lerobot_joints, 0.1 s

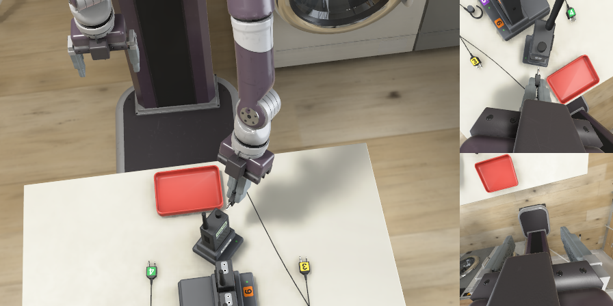R joints -22 18 24 119 0 19 22, 341 -75 265, 0 0 -100, 0 -100 0, 94. L joints 1 56 34 65 56 16 -95, 559 148 102, 27 -23 -94, -65 -76 0, 8. Torso joints 883. Camera 1241 127 1455, -50 1 -87, 9 100 -4
{"right_j1.pos": -22.1, "right_j2.pos": 17.7, "right_j3.pos": 24.1, "right_j4.pos": 119.1, "right_j5.pos": -0.1, "right_j6.pos": 19.2, "right_j7.pos": 22.1, "right_grip.pos": 100, "left_j1.pos": 1.2, "left_j2.pos": 55.7, "left_j3.pos": 34.1, "left_j4.pos": 64.9, "left_j5.pos": 56.0, "left_j6.pos": 16.2, "left_j7.pos": -94.7, "left_grip.pos": 8, "t1.pos": 883.0}

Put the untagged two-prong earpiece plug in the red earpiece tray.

{"right_j1.pos": -22.0, "right_j2.pos": 17.8, "right_j3.pos": 24.1, "right_j4.pos": 119.0, "right_j5.pos": -0.1, "right_j6.pos": 19.2, "right_j7.pos": 22.1, "right_grip.pos": 100, "left_j1.pos": 1.8, "left_j2.pos": 49.4, "left_j3.pos": 41.3, "left_j4.pos": 66.0, "left_j5.pos": 60.8, "left_j6.pos": 15.6, "left_j7.pos": -100.3, "left_grip.pos": 0, "t1.pos": 883.0}
